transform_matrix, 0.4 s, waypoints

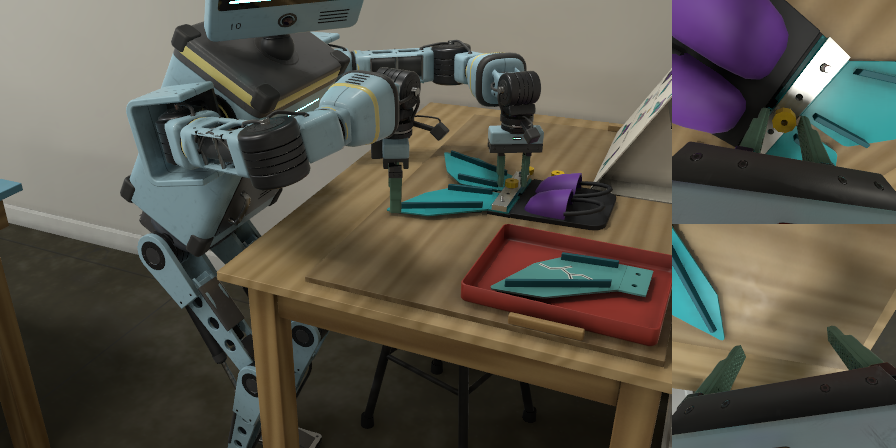R 439 -100 121, 0 0 -100, 43 -90 0, 110. L 588 207 54, 1 -1 -100, -91 -41 0, 39. Base. Camera 963 -1298 703, -43 79 -44, 88 47 -3
right matrix: 0.902 0.431 -0.004 0.439 0.431 -0.902 0.001 -0.100 -0.003 -0.003 -1.000 0.121; gripper: 0.110
left matrix: 0.409 -0.912 0.009 0.588 -0.912 -0.409 -0.010 0.207 0.013 -0.004 -1.000 0.054; gripper: 0.039
base: 0.000 0.000 0.000

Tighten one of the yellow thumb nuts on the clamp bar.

right gripper: 0.109
left matrix: -0.086 -0.996 0.011 0.588 -0.996 0.086 -0.009 0.207 0.008 -0.011 -1.000 0.054; gripper: 0.000
